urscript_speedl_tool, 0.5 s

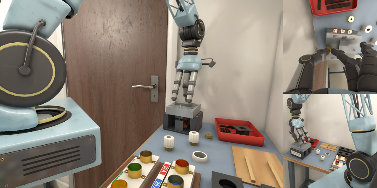R 213 121 696, -1 100 -3, -52 -3 -86, 2, tips 0 -13 176, 30 100 174, 0 12 179, -30 104 173. Camera 264, 0 17 99, 100 0 0

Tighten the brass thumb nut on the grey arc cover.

speedl(in_tool([-0.002, 0.001, -0.001, 0.00, -0.01, 0.42]), a=5)
rq_move(210)
set_thumb([0.000, -0.050, 0.008])
set_index([0.000, 0.052, -0.034])
set_middle([0.000, 0.067, 0.016])
set_ring([0.000, 0.045, -0.033])
